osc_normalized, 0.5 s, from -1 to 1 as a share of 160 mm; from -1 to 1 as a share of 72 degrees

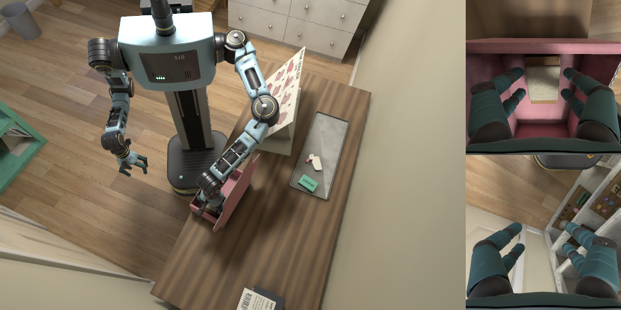R 317 -235 -21, 13 13 -98, -1 99 13, 61, tips 18 -38 131, 19 39 131, -19 38 131, -19 -39 131. L 530 107 47, 0 0 -100, -59 -81 0, 57, tips 19 36 130, 19 -37 131, -19 -36 131, -19 37 131. Base. Camera 872 149 1113, -46 5 -89, 9 100 0

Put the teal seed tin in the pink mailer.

[0.000, 0.000, 0.000, 0.000, 0.000, 0.000, -0.08, 0.000, 0.000, 0.000, 0.000, 0.000, 0.000, 0.000, 0.000, 0.000, 0.000, 0.000, 0.000, -0.121, 0.009, 0.374, -0.001, -0.001, -0.007, -0.47, 0.000, 0.105, 0.000, 0.000, -0.095, 0.000, 0.000, -0.107, 0.000, 0.000, 0.098, 0.000, 0.000, 0.000, 0.000]
